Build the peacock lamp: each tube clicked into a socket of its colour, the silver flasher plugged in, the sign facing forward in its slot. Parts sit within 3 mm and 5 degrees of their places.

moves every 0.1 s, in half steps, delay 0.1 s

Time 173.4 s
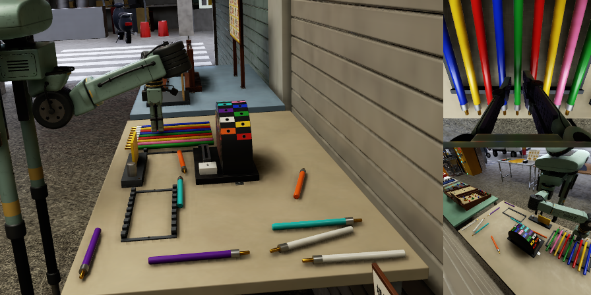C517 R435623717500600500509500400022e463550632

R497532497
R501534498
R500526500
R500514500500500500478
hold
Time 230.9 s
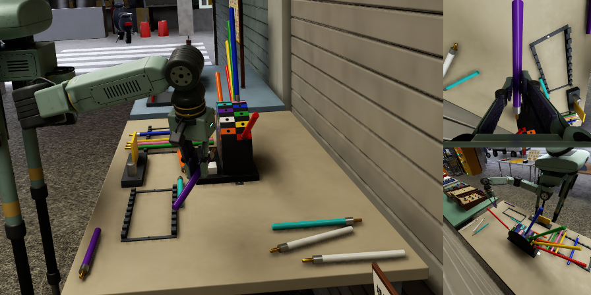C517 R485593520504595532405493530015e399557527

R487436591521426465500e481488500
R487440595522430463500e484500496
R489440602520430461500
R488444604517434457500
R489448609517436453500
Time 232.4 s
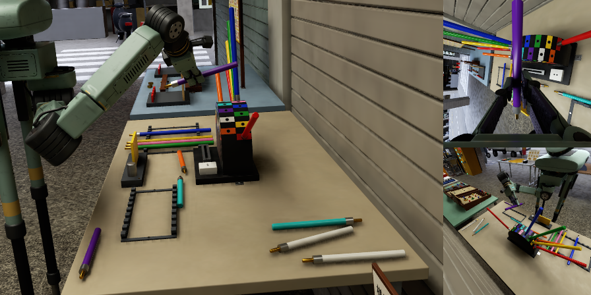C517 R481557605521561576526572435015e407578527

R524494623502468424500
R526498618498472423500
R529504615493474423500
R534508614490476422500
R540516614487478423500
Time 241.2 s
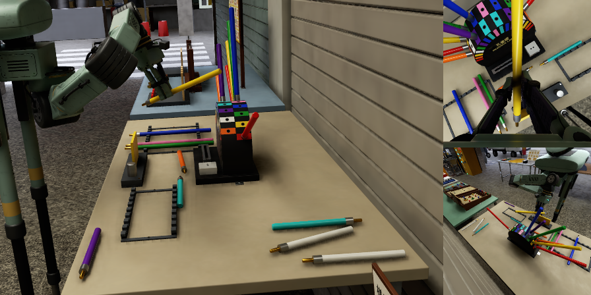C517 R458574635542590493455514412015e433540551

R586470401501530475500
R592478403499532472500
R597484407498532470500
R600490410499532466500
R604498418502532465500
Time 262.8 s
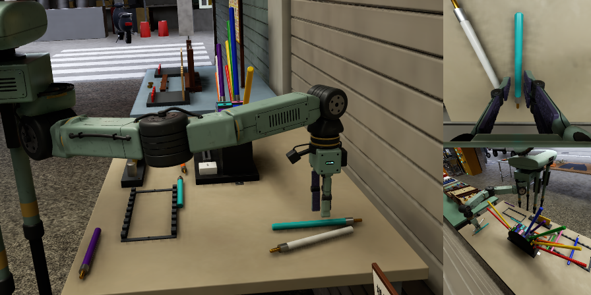C517 R555624525499600500491500600026e472569490

hold
R499500502
R499502502
R499512502
R501524504
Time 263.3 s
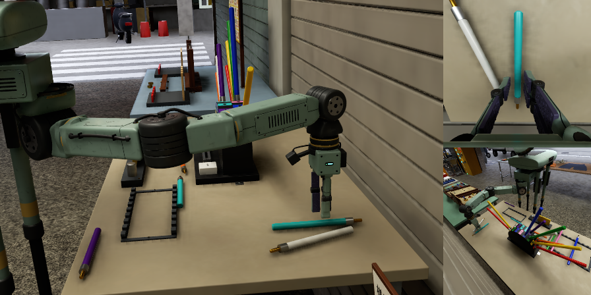C517 R555624525500600500492500600026e472570489

R501532504
R499534502
R500526500
R501514498502500501474
R500504500
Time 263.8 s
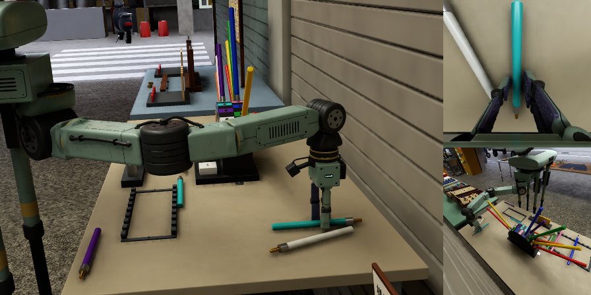C517 R555632526500600500492500600026e472573489

hold
R500500500
hold
hold
hold
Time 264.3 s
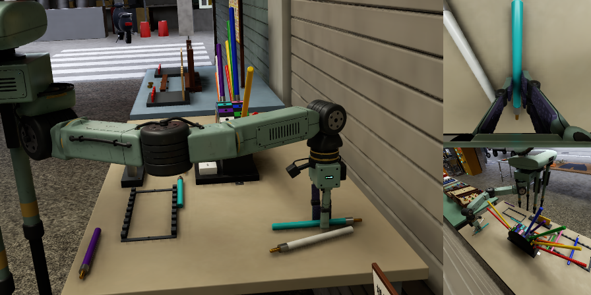C517 R555632526500600501492499600015e472574489

hold
R500496500
R500482500
R501464504500504500500
R500440523501516496500
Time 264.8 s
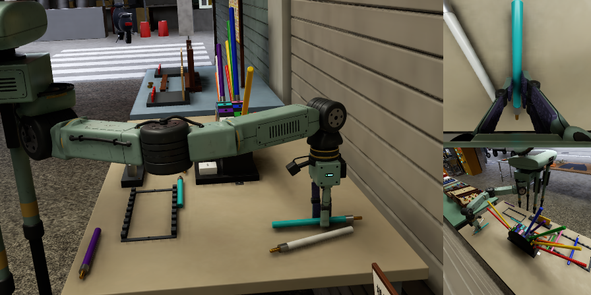C517 R555630526500600501492499600015e472573489

R500420549505530493500
R500410572509546493500
R499408585514558490500
R496416590518562492500
R492414595520564490500
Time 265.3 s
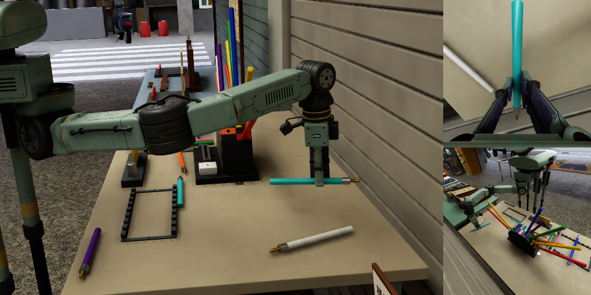C517 R555609541508599506528492596015e473564492

R486418597522562491500
R484420598524560494500
R479424601527556495500
R474426601529554496500
R467426605534552495500
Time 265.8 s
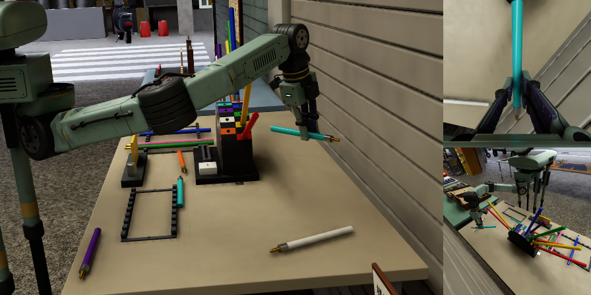C517 R551588567522596519571471564015e473554496

R462430605537548496500
R456434605541544498500
R452440604545538499500
R445442606551536501500
R440446604555532501500e498512489
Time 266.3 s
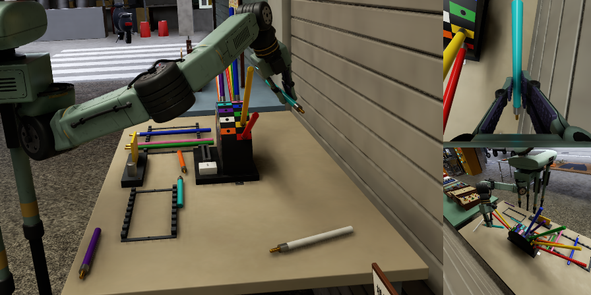C517 R540570595536585540587455518015e472548498

R431452603559526502500
R428458600560522504500
R426464595561518507500
R425470592565514508500
R425478584565510508500
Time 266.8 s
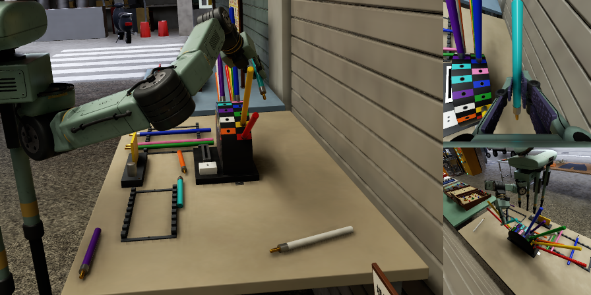C517 R521559621545557568588460475015e472551496

R425484579564506510500e525578507
R420492575561502513500
R418498575559498515500
R436506554543496509500
R458516534528498506500
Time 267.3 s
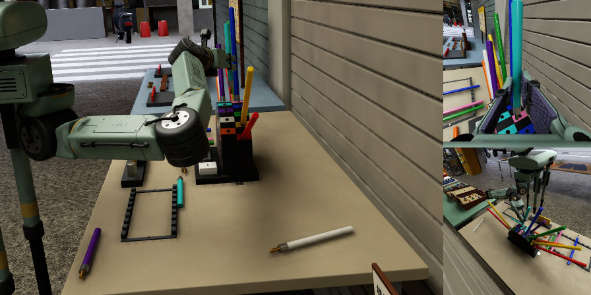C517 R501556641543519588590488458015e479572500

R483522513514500503500
R495522502
R501514496
hold
hold
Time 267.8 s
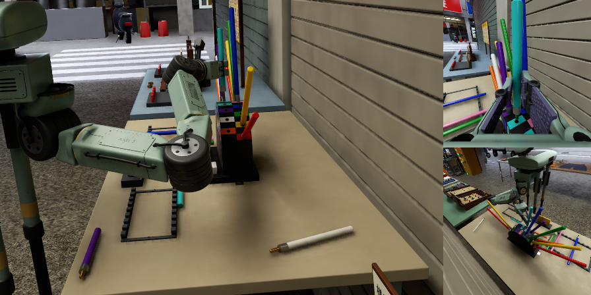C517 R498560643543511590590493458015e481587505

hold
hold
hold
R502502501
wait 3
R497506501
R497512501
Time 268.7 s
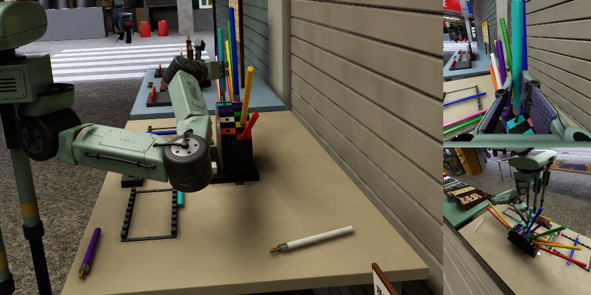C517 R498561643543512590590493458015e481587505

R497516501
R501516498
R501522496
R499528496e493514491
R501536496495500502500e494506492
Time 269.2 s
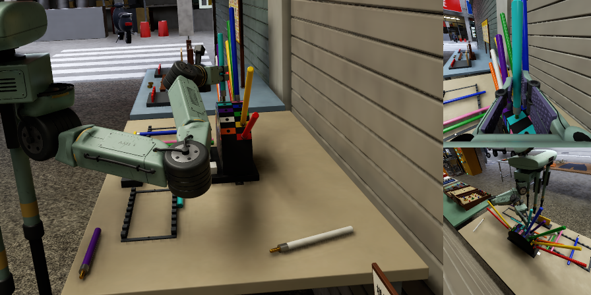C517 R498565643543512590590493458015e480591505

R503534499492500504500e498500495
R502512501497500503500e500500500
R499496502499500502500e502492501
R499492502500500500500
hold
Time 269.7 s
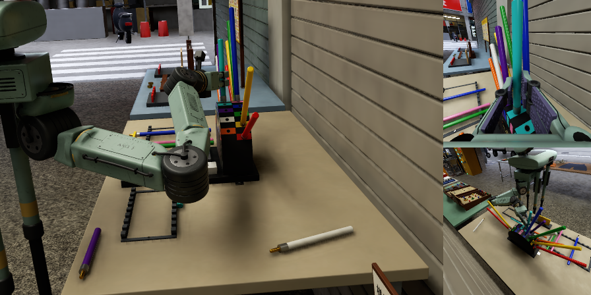C517 R498568643543512590590493458015e479593504

hold
R500496500
R500498500500500500511
hold
hold
hold
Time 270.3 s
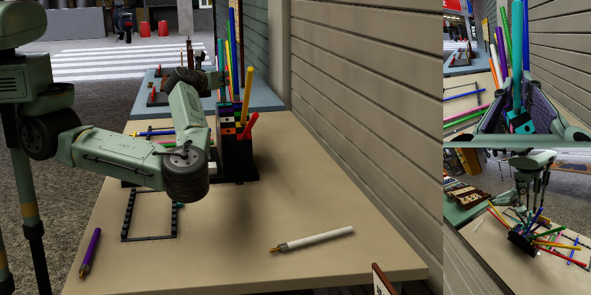C517 R497568643543512590590493458019e479593504

R499502497
R493500485
R485498465
R483498434497498503500
R484504409492498506500e445462398
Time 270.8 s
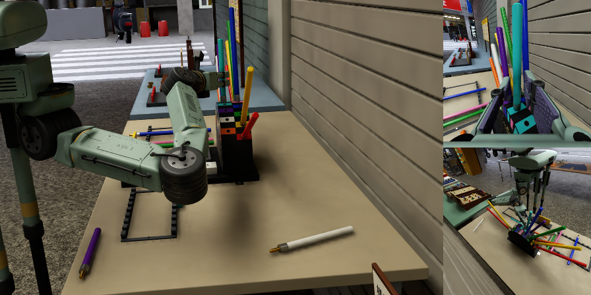C517 R496568639543512590590493458026e478593501

R490512390483498511500e424430379
R498520387479498518500
R504524387477498522500
R507526392477498524500
R511528387476500525500
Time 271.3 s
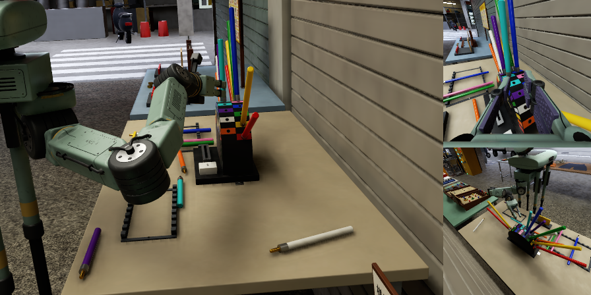C517 R494571613539529587591498459026e458578473

R511530381475502527500e418496443
R511534379477504528500
R515536376475504527500
R519538375475506527500
R524540375473508527500
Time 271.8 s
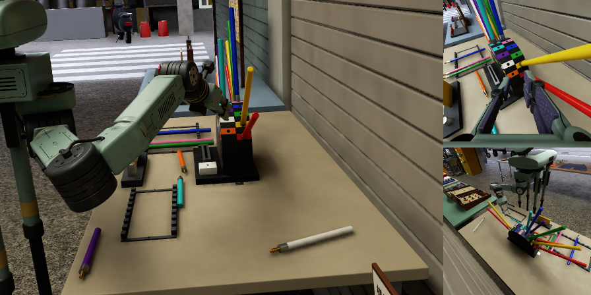C517 R497579582532554578589511456026e437576459

R528542374473510527500
R530544375472510526500
R534544381472512526500
R542548381467516526500
R550550384465518526500
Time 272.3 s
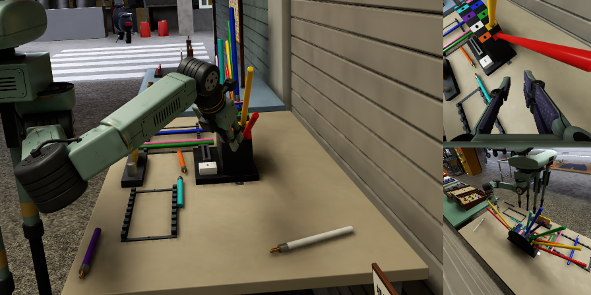C517 R504590551523576561582519446026e427573455

R555552388463520527500
R562554393461524526500
R567554401460526524500
R578556407458528523500
R585558416458530523500
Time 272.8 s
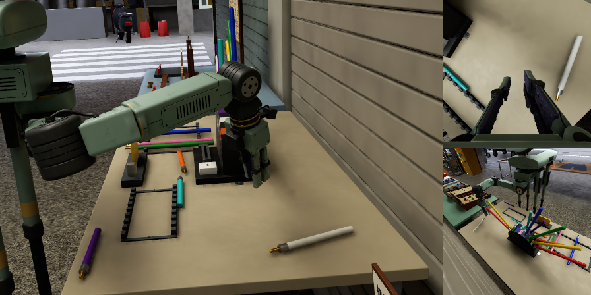C517 R518603523511594531565517426026e434560459

R592560427462530518500
R590560439468528512500
R576556455476520506500
R554548475487510502500
R527536490
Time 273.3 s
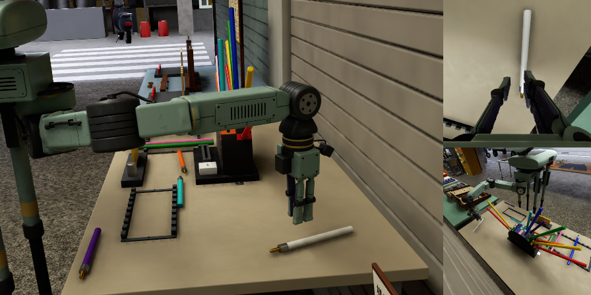C517 R539619505499600502544502410026e455557473

R511526498
R504514499
hold
R500500500
hold
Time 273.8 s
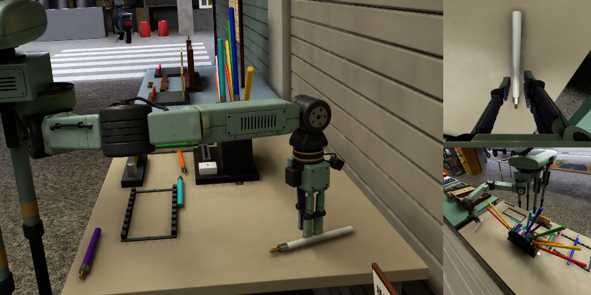C517 R543624504500600500543500410026e457560474

R500502500500502500500
R499510502
R499522504
R499532504
R500534500
